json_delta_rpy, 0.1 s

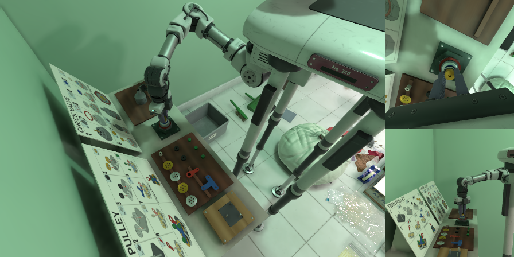R 445 358 77, 0 -1 -100, 40 -91 0, 21. Base. Camera -26 678 744, 41 -44 -80, -74 -68 -1

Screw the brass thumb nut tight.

{"arm": {"position": {"x": -0.1, "y": -0.1, "z": -0.3}, "rotation": {"roll": 0.0, "pitch": -0.1, "yaw": -11.3}, "grip": 0.00}}
